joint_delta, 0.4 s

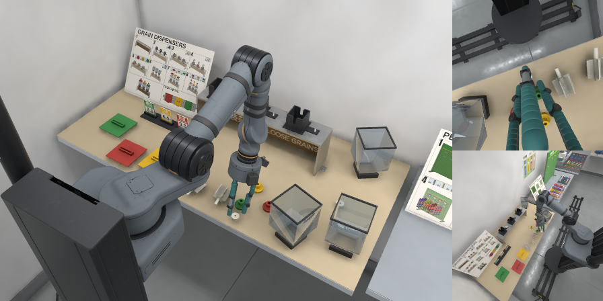R joints 23 -18 62 121 0 14 146, 414 -76 59, -27 4 -96, -35 93 13, 46. Torso joints 858. Base. Camera -351 -510 1164, 62 38 -69, 52 -86 -1

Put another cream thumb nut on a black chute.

R489495527413392634466500 B500500500
